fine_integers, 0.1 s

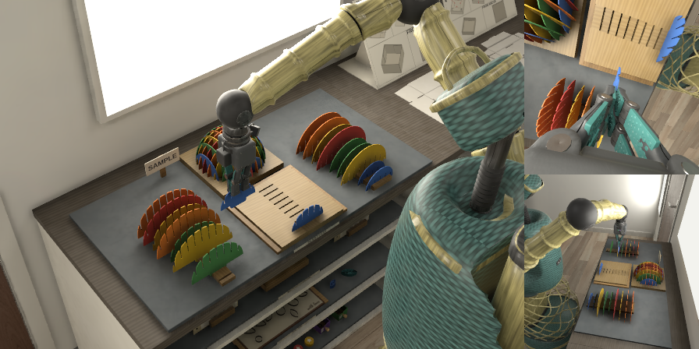R 554 233 934, -1 0 -100, -100 -5 1, 2. Base. Camera -450 907 2063, 59 -44 -67, -60 -80 0
55376,23347,93352,22727,-21661,-101,157,0,0,0

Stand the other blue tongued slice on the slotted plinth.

59324,19403,93035,22718,-21634,-19,0,-4,0,0
